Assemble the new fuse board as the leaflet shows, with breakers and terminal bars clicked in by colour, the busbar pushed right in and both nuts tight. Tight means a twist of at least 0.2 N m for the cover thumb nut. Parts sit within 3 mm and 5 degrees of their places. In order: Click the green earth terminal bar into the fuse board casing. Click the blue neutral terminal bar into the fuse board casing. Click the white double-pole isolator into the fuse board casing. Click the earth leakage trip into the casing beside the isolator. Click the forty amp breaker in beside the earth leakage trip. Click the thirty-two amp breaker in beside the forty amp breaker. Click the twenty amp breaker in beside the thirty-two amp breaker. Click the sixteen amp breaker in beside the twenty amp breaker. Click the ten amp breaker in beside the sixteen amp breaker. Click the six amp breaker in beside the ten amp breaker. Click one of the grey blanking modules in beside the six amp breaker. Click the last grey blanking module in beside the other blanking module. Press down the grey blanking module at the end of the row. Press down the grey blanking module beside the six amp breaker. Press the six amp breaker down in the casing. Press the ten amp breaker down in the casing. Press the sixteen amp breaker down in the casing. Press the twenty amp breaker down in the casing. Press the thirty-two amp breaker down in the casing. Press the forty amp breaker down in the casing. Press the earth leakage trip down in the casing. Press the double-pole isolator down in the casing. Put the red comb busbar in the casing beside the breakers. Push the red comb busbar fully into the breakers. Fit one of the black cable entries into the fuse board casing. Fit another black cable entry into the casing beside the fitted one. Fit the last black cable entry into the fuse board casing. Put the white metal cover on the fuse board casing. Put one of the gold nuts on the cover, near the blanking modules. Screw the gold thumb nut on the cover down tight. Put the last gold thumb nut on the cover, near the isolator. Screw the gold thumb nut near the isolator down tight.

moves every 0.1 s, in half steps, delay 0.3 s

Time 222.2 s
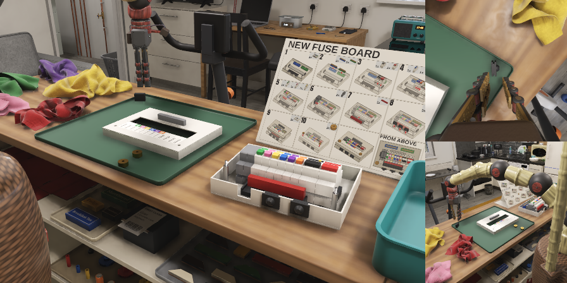C525 R442599599500600500502500600028e408500502

R495520495500502500500
R492542492
R492552490500502500500
R495536495500502500472
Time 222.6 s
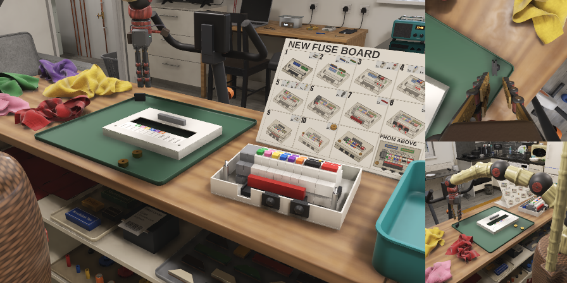C525 R441600599500600500503500600028e408501502

R497520493
hold
hold
hold
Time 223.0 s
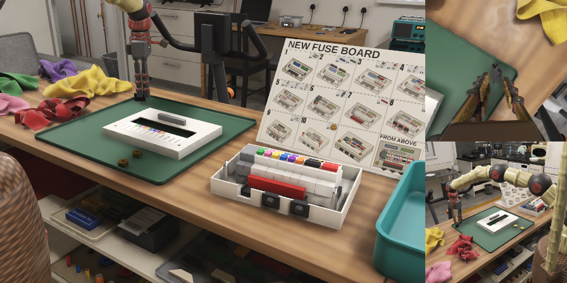C525 R440610598500600500504500600028e408504503

hold
hold
hold
hold
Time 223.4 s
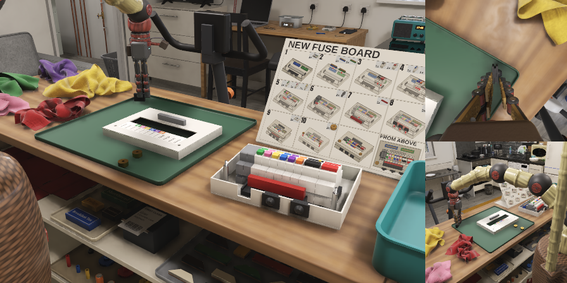C525 R440609598500600500504500600012e408504503

hold
R499490496
R503466486502506500500
R510438472502516500500
